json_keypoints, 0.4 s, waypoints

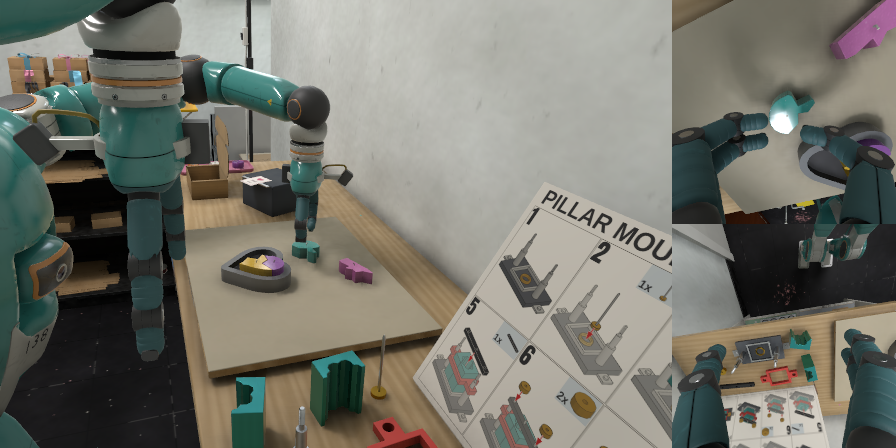R 330 -290 230, 0 0 -100, 0 100 0, 126, tips 0 -75 146, 12 74 147, -12 74 147. L 539 168 61, -1 0 -100, -28 -96 0, 31, tips 0 25 130, 12 -23 131, -12 -23 131. Base. Camera 375 -671 437, 24 89 -38, 97 -24 5
{"right": {"points": [330.0, -290.1, 350.1, 330.1, -363.1, 230.0, 330.2, -217.0, 230.1], "thumb": [0.0, -74.9, 145.6], "index": [11.5, 73.6, 146.7], "middle": [-11.5, 73.6, 146.7]}, "left": {"points": [539.9, 167.3, 180.6, 531.3, 143.2, 60.6, 545.8, 192.2, 60.6], "thumb": [0.0, 24.9, 129.7], "index": [11.5, -23.3, 130.8], "middle": [-11.5, -23.3, 130.9]}, "base": [0.0, 0.0, 0.000]}

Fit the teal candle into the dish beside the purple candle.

{"right": {"points": [330.0, -290.0, 350.1, 330.1, -363.1, 230.1, 330.1, -217.0, 230.0]}, "left": {"points": [540.9, 168.2, 178.6, 532.1, 143.8, 58.6, 547.5, 193.0, 58.6], "thumb": [0.0, 24.8, 129.7], "index": [11.5, -23.4, 130.8], "middle": [-11.5, -24.0, 131.1]}}
